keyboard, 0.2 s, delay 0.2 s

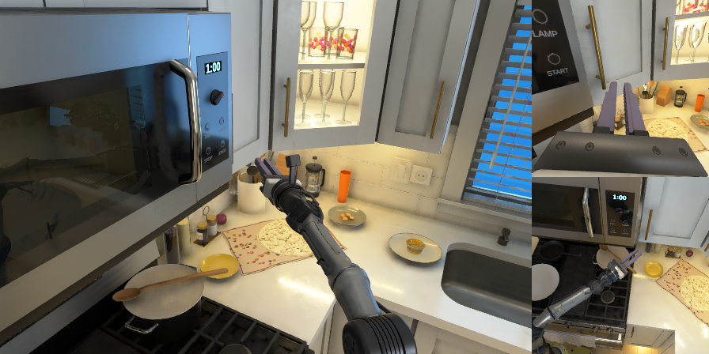R 3 365 866, -35 -8 93, 91 18 36, 11. Camera 887, 1 42 91, 100 -3 0

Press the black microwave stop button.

> a15 r9 s14 i4 q7 x10
